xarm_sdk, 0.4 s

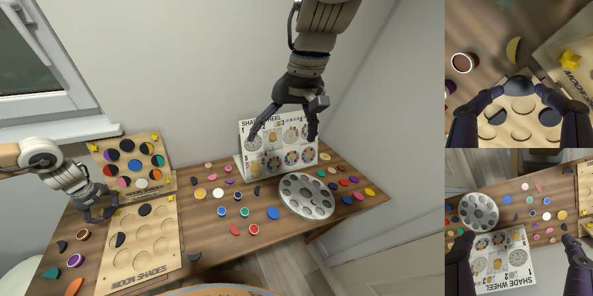R 385 -139 390, 0 0 -100, 0 100 0, 126, tips 0 -74 146, 0 74 147. L 339 435 61, 0 1 -100, 92 -38 0, 44, tips 0 31 146, 0 -30 146. Base. Camera 100 3 621, 73 0 -69, 1 -100 0
right.set_servo_cartesian([385.0, -139.5, 389.7, -179.9, -0.2, 180.0])
right.set_gripper_position(850)
right.move_thumb(0.0, -74.4, 146.1)
right.move_index(0.0, 73.6, 146.7)
left.set_servo_cartesian([338.6, 434.6, 60.6, -180.0, -0.3, 67.5])
left.set_gripper_position(297)
left.move_thumb(0.0, 31.0, 146.1)
left.move_index(0.0, -29.6, 146.2)
base.move(0.0, 0.0, 0.0)

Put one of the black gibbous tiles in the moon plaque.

right.set_servo_cartesian([384.8, -139.3, 389.9, -179.9, -0.2, 180.0])
left.set_servo_cartesian([352.2, 316.6, 60.2, -180.1, 0.2, 94.3])
left.set_gripper_position(198)
left.move_thumb(0.0, 21.4, 144.1)
left.move_index(0.0, -16.6, 143.4)
base.move(0.2, 0.1, 0.0)
